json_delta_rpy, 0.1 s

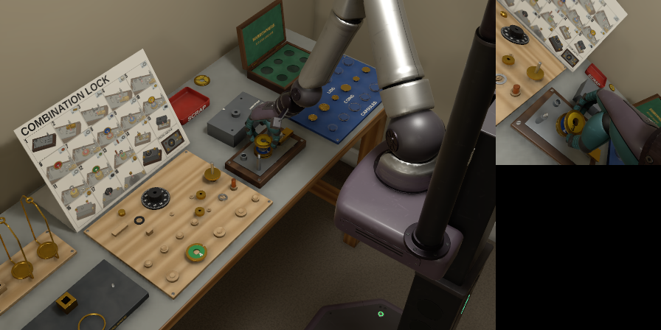R 486 -72 70, -1 -3 -100, 100 8 -1, 45, tips 15 15 124, 24 75 125, 6 75 126, -10 42 56, -22 42 51. Base. Camera -231 985 1272, 41 -57 -71, -81 -59 0

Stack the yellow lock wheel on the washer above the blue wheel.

{"arm": {"position": {"x": 0.1, "y": 0.4, "z": -3.1}, "rotation": {"roll": 0.1, "pitch": -0.1, "yaw": 0.0}, "grip": 0.31}}
